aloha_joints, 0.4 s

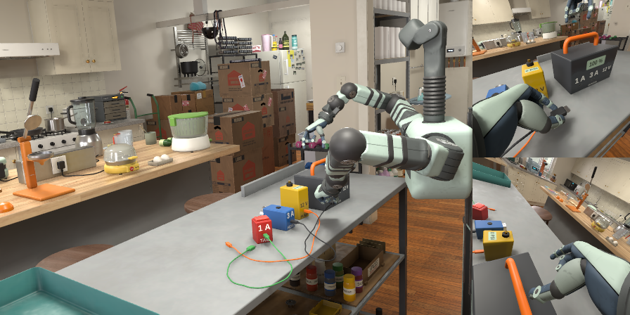R joints 159 75 47 113 64 -18 -43, 456 -305 230, -3 36 -93, 100 8 -1, 44, tips 13 1 105, 13 77 105, 5 37 63, -9 34 55. L joints 111 37 56 130 12 14 -25, 376 -36 82, -32 -56 -77, -87 50 0, 5, tips 14 -27 105, 13 -52 105, 5 -38 53, -8 -36 47. Torso joints 690. Base. Camera 299 1520 573, 25 -95 -20, -97 -24 -7
[1.937, 0.642, 0.969, 2.263, 0.209, 0.248, -0.441, 0.07, 0.014, -0.027, 0.105, 0.013, -0.052, 0.105, 0.005, -0.038, 0.053, -0.008, -0.036, 0.047, 2.773, 1.315, 0.824, 1.977, 1.115, -0.313, -0.750, 0.54, 0.013, 0.001, 0.105, 0.013, 0.077, 0.105, 0.005, 0.037, 0.063, -0.009, 0.034, 0.055, 0.690, 0.000, 0.000, 0.000]

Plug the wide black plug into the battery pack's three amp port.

[1.936, 0.641, 0.969, 2.259, 0.208, 0.244, -0.442, 0.00, 0.014, -0.035, 0.102, 0.014, -0.042, 0.103, 0.005, -0.038, 0.053, -0.008, -0.036, 0.047, 2.768, 1.311, 0.822, 1.973, 1.110, -0.314, -0.750, 0.54, 0.013, 0.001, 0.105, 0.013, 0.078, 0.105, 0.006, 0.037, 0.062, -0.008, 0.034, 0.055, 0.690, -0.048, -0.103, 0.107]
